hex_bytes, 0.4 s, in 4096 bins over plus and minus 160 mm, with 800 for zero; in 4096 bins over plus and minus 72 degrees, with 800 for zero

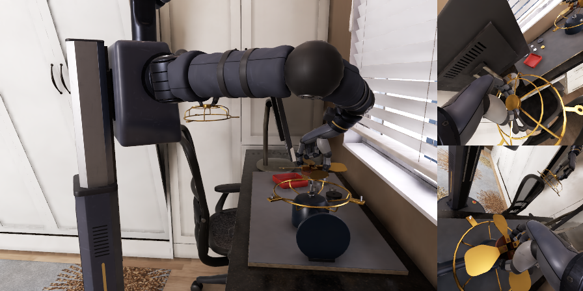R 259 266 829, 0 100 0, -67 0 74, 36, tips 15 12 124, 15 81 125, 6 45 62, -10 42 56, -22 42 51. L -54 129 1357, -1 100 0, -100 -1 8, 33, tips 15 -23 124, 23 -71 125, 7 -72 125, -10 -43 56, -22 -42 51. Base. Camera 454, 0 23 97, 100 2 0

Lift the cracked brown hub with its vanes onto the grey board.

7739477CD800800800C8C800800800800800800800800800800800800800800800800800800800800800CFA800800800800800800800800800800800800800800800800800800
